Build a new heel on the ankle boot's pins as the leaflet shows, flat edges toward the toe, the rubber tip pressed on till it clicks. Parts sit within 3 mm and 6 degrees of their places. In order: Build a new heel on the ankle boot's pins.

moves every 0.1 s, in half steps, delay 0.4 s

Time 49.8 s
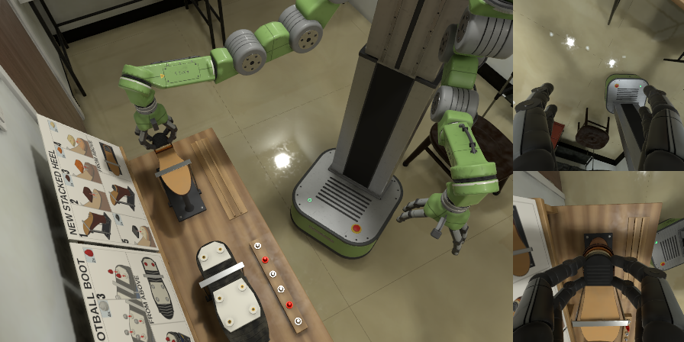C558 R415740430500600500590500544034t519475646i518525646m482526645r482474646e486683461 L602731346500600500420500561126t518574647i518426647m482426647r482574647e622693416

Rt500505499i500491498m500490497r500511497
Rt500510497i500483495m500482494r500518494
Rt500509497i500485495m500483495r500517495
R504496498t500506498i500490497m500487496r500513496
R504494498t500504499i500492498m500489497r500512497
Ri500493498m500490497r500511497
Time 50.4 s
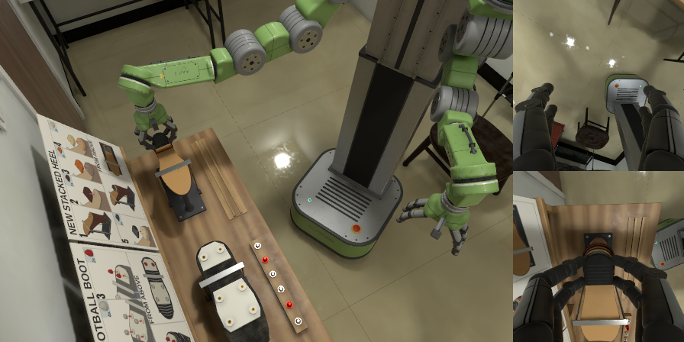C558 R415740429500600500590500544035t519475646i518526646m482528646r482472646e486683461 L602731346500600500420500561126t518574647i518426647m482426647r482574647e622693416

R503496500m500489497r500512497
Ri500492498r500513497
Rt500506499i500491498m500488497r500514497
hold
hold
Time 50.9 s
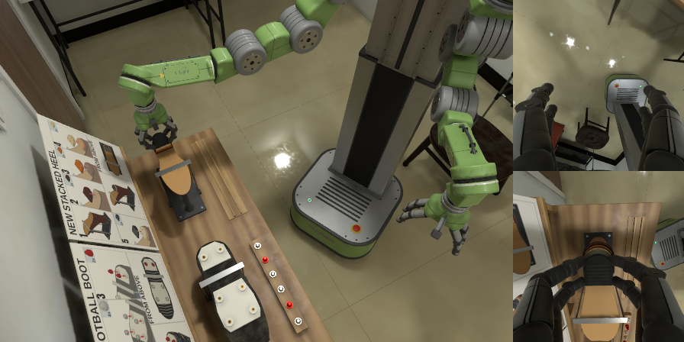C558 R415739429500600500590500544033t519475645i518524645m482527646r482472646e486683461 L602731345500600500420500560126t518574647i518426647m482426647r482574647e622693416

Rt500504499i500493498m500490498r500511497
R503496503t500502499i500496499m500493499r500508498
Rt500501499i500498499m500495499r500506498
R502496504t500500499m500495499r500505499
Rt500503499i500495499m500492498r500509498
R500500503t500507498i500488497m500486496r500515496
R502504501t500513497i500481494m500478493r500523493
R502504501i500482494
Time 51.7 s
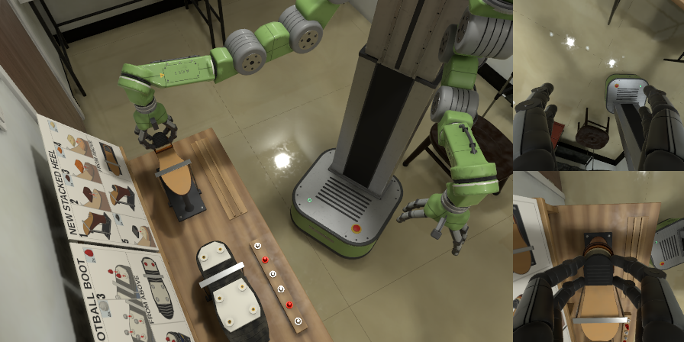C558 R415739429500600500590500544034t519475646i518525646m482528646r482472646e486683461 L602731345500600500420500561126t518574647i518426647m482426647r482574647e622693416

R503504500t500510497i500485495m500481494r500520494
Rt499506498i500489497m500486496r500515496
Rt499503499i500493498m500490498r500511497
Rt499497501i500503501m500499500r500501500
Rt500499500i500499500m500496499r500505499
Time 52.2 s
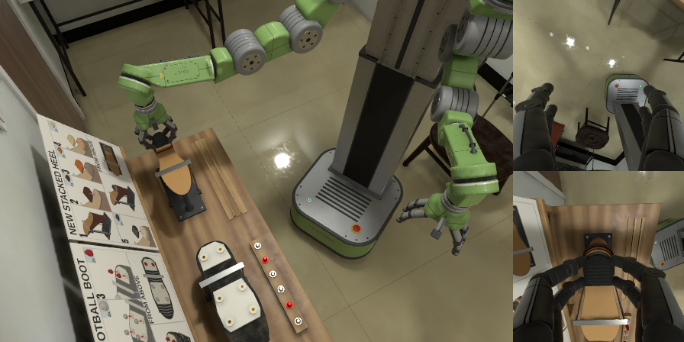C558 R415740430500600500590500544032t519476645i518524645m482527646r482473646e485683461 L602731345500600500420500561126t518574647i518426647m482426647r482574647e622693416

Rt500504499i500494499m500491498r500510498
Rt500503499i500496499m500495499r500505499
Rt500500501i500500499m500500501r500499500
Rt500499500i500501500m500501500
Rt500498500i500502500m500502500r500498500
Rt500497500i500502500m500502500r500498500
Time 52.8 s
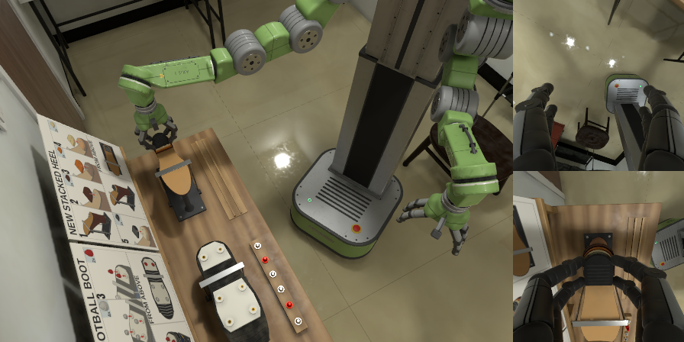C558 R415740430500600500590500544034t518475646i518525646m482528646r482472646e485683461 L602731345500600500420500561126t518574647i518426647m482426647r482574647e622693416

Rt500497500i500503500m500503500r500497500
R503498503t500494500i500506500m500504500r500496500
hold
Ri500505500
Rt500498501i500503501
hold
R503496500
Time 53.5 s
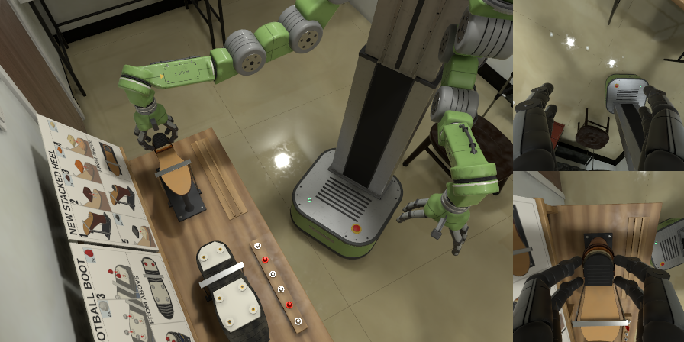C558 R415740430500600500590500544047t518468646i518531646m482533646r482467646e486683461 L602731345500600500420500561126t518574647i518426647m482426647r482574647e622693416

R503492500
R502486501
R503482503
R503482503
R503486500
R503492500
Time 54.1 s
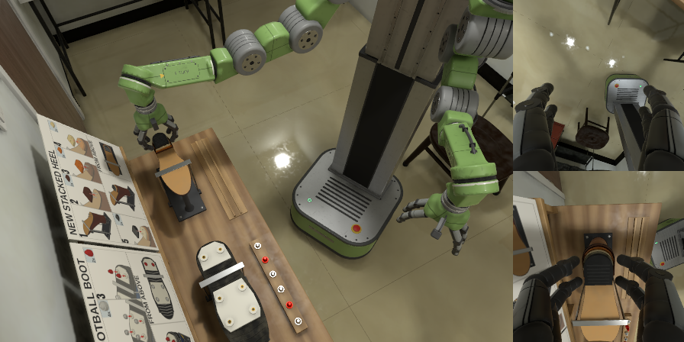C558 R415740429500600500590500544053t518465647i518535647m482534646r482466646e486683461 L602731345500600500420500561126t518574647i518426647m482426647r482574647e622693416

hold
hold
Rt500503500i500497500m500497501r500502501
Rt500509500i500491500m500492501r500508501
Rt500513500i500488500m500488500r500512500
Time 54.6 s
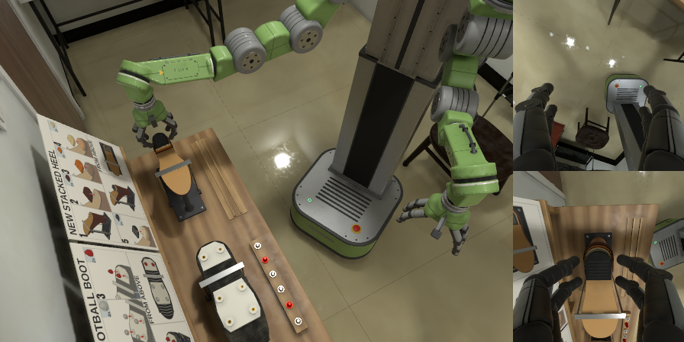C558 R415736430500600500590500544053t518465647i518535647m482534646r482466646e485682461 L602731345500600500420500561126t518574647i518426647m482426647r482574647e622693416

Rt500513500i500488500m500487500r500512500
Rt500505500i500491500m500492500r500509500
Rt500510496i500486495m500485495r500514495
Rt500503500i500498500m500497500r500502500
Rt500504499i500494499m500494498r500506499
Rt500515494i500479491m500479490r500521491
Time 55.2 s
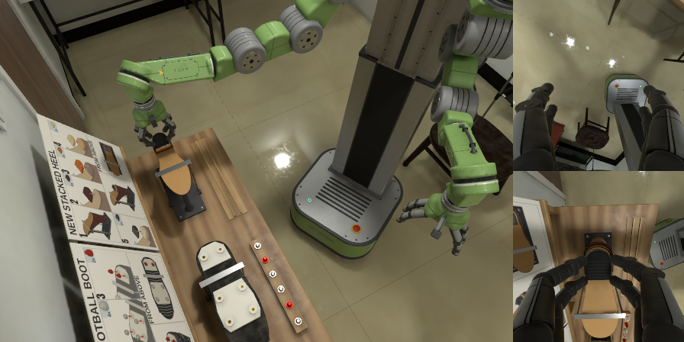C558 R415736430500600500590500544029t518478647i518524647m482523647r482476647e485682461 L602731345500600500420500561126t518574647i518426647m482426647r482574647e622693416

Rt500502499i500497499m500497499r500503499
Rt500495502i500507503m500508503r500493503
R500500503t500492504m500510505
R502504504t500496502
R502512504
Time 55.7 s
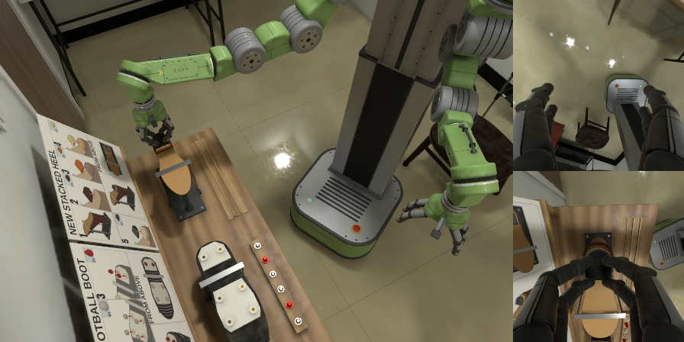C558 R415736430500600500590500544004t518489644i518509643m482508643r482491643e485682461 L602731345500600500420500561126t518574647i518426647m482426647r482574647e622693416

R503520503
R503526503
R503534503m500502501
R502538501i500501501
R502542501r500499501
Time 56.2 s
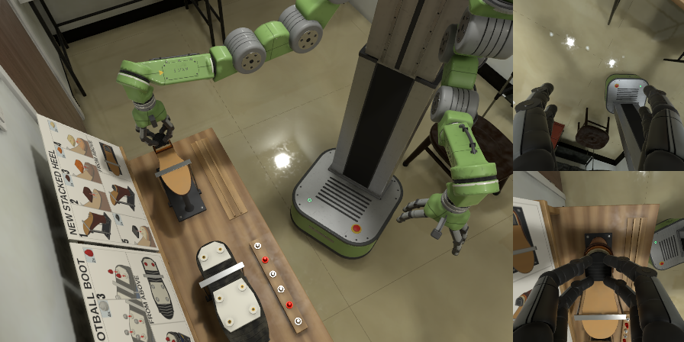C558 R415737430500600500590500544015t518484646i518515646m482515646r482485646e485682461 L602731345500600500420500561126t518574647i518426647m482426647r482574647e622693416

R503544503
R503546503t500498501i500501502m500502502
Rt500502500i500497500m500498500r500503500
Rt500506498i500491497m500491497r500509497
Rt500510496i500485495m500485495r500515494
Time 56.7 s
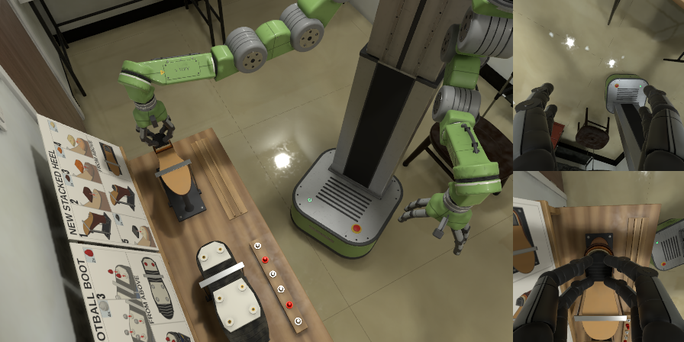C558 R415737430499600499590501544015t518485646i518516646m482515646r482485646e485682461 L603731346500600500420500561126t518574647i518426647m482426647r482574647e622693416

hold
R510538506i500494498m500494498
R515526508t500502501i500500501m500498500r500503500
R515516508t500500502i500502501m500500501r500500501
R513506506t500499502i500504501m500502501r500499501
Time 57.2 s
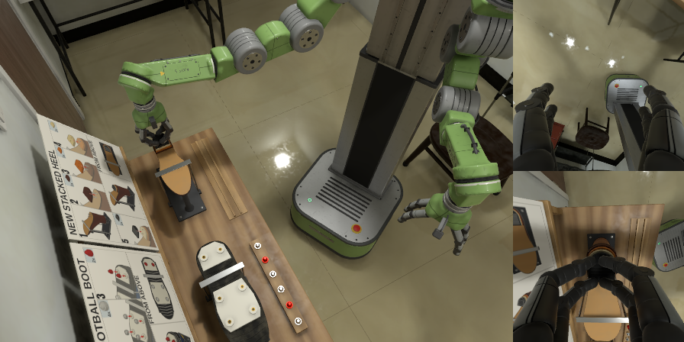C558 R414738429497600499590503544003t518489644i518508643m482508643r482491643e485683461 L603731346500600500420500560126t518574647i518426647m482426647r482574647e622693416

R509498505t500499502i500505502m500503502r500497502
R507498504t500494503i500510504m500509503r500491503
Rm500508503
R505500504t500494502
Rt500495502i500504501
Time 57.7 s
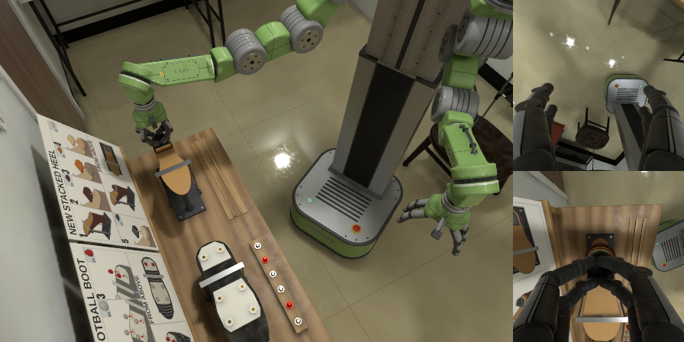C558 R414738429498600500590502545001t518489644i518506643m482507643r482493643e485683461 L602731345500600500420500561126t518574647i518426647m482426647r482574647e622693416

Rt500493502i500506501m500503501r500496501
R503498500t500487501i500512500m500509500r500491500
R504496498t500480500i500519500m500516500r500487500
R504494498t500482499i500518500m500520500r500484500
R503494500t500493499i500510500m500512500
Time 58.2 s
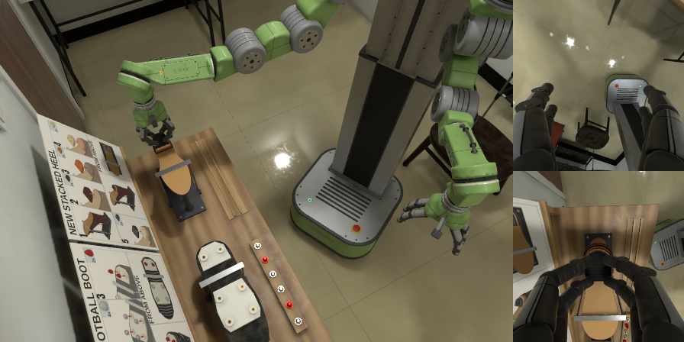C558 R415737430500600500590500544015t518484647i518515646m482515646r482484646e485682461 L603731345500600500420500561126t518574647i518426647m482426647r482574647e622693416

Ri500503500m500505500
Rt500502500
hold
Rt500501500
hold
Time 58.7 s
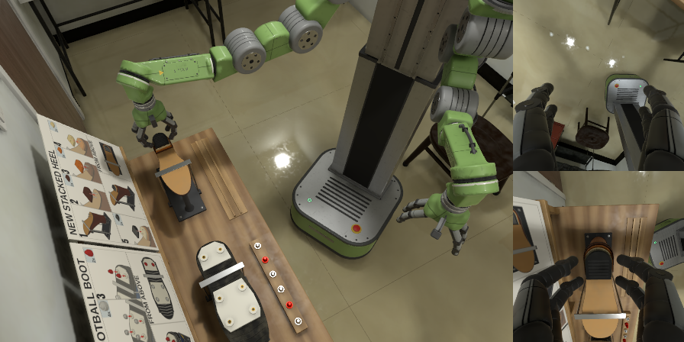C558 R415736430500600500590500544055t518463647i518535647m482535647r482467647e485682461 L602731345500600500420500561126t518574647i518426647m482426647r482574647e622693416

hold
R502506501
R503512500
R504514501
R503512503
R503510503
hold
R503500500
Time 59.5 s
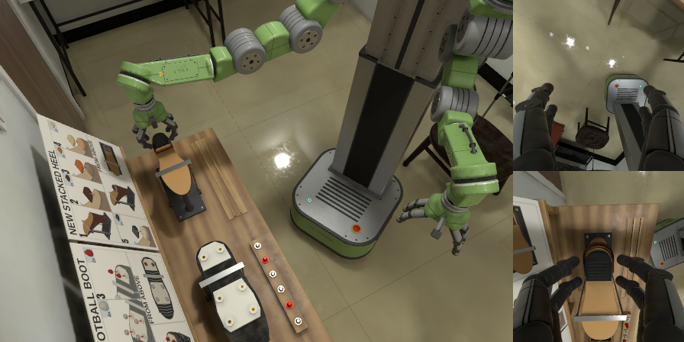C558 R415738430500600500590500544054t518465647i518535647m482535647r482466647e485682461 L602731345500600500420500561126t518574647i518426647m482426647r482574647e622693416

hold
hold
hold
Rt500505500i500495500m500495500r500505500
hold
Rt500505500i500495500m500495500r500505500
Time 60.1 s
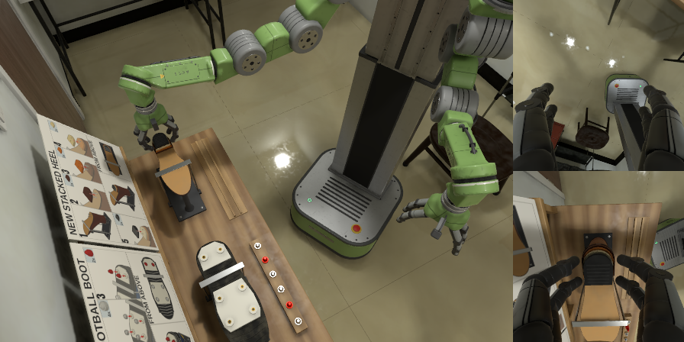C558 R415740430500600500590500544054t518465647i518535647m482535647r482466647e486683461 L602731345500600500420500561126t518574647i518426647m482426647r482574647e622693416

Rt500501500i500499500m500499500r500501500
Rt500505499i500493499m500493499r500507499
Rt500508498i500488497m500488497r500512497
Rt500509498i500487497m500486497r500514497
hold
R502496501m500488497r500513497
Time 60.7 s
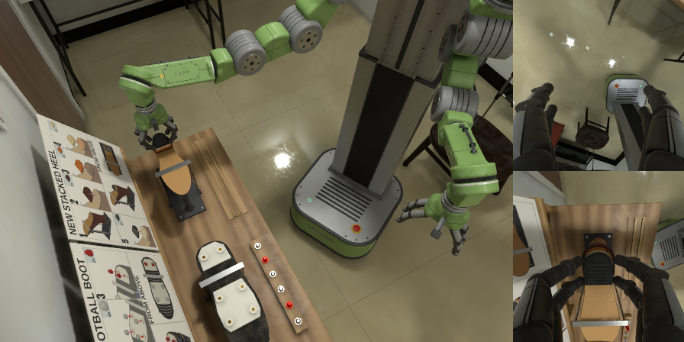C558 R415740430500600500590500544043t518471647i518530647m482530647r482470647e486683461 L602731345500600500420500561126t518574647i518426647m482426647r482574647e622693416

R502494501t500504499i500493498m500490497r500511497
Rt500503499i500495499m500491498r500509498
R503494500t500502499i500496499m500493498r500508498
Ri500497499r500507498
Ri500496499r500508498
Rt500505499i500492498m500489497r500511497
Rt500502500i500496499m500494499r500506499
R503496500t500499500i500501500m500500501r500499500
Rm500501500
Rt500498500i500502500m500501500r500498500
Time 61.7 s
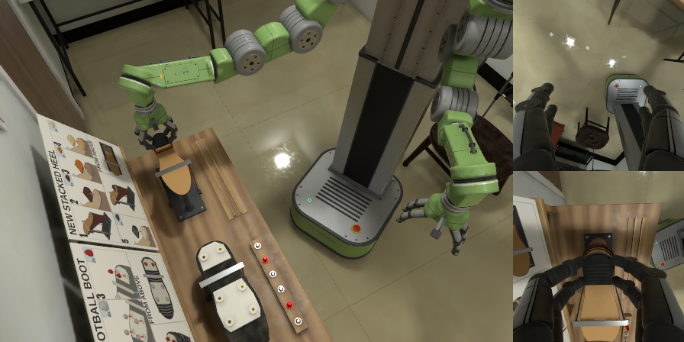C558 R415740430500600500590500544035t518474646i518526646m482528646r482472646e486683461 L602731345500600500420500561126t518574647i518426647m482426647r482574647e622693416

R503486503t500497500i500502500m500502499r500498500
R503470503t500497500i500503500m500503500r500497500
R510454506t500491500i500509500m500508500r500492500
R526442512t500486500i500515500m500513500r500487500
R548442524t500488501
R569454534
R579468537i500503500
